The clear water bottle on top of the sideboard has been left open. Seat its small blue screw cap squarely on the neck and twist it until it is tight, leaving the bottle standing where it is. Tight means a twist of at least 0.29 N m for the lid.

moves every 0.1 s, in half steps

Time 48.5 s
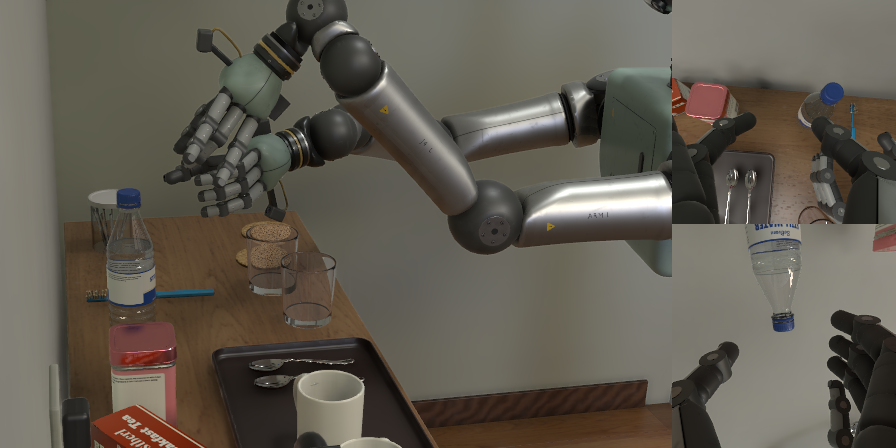C520 R459620612418517445556497417080t500450645i523548646m500548646r477548647e549635719 L462600585433572483475500597049t500534645i523400632m500468647r477398629e559623597

hold
hold
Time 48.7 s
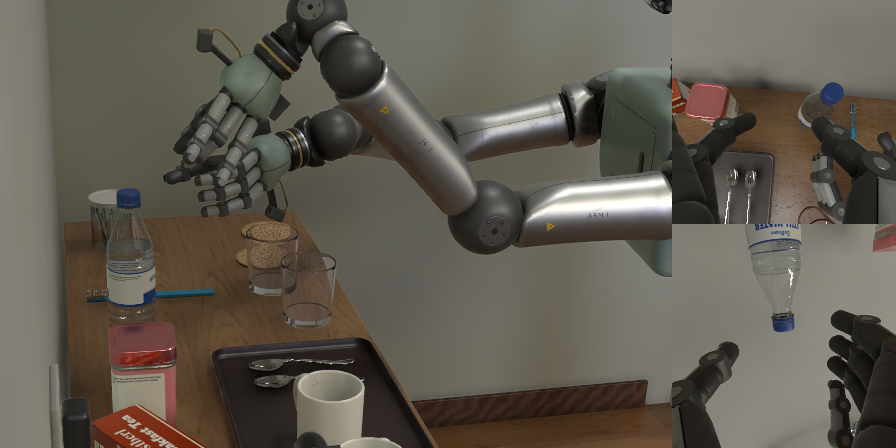C520 R459620612418517445556497417080t500450645i523548646m500548646r477548647e549635719 L462600585433572483475500597049t500534645i523400632m500468647r477398629e559623597

done
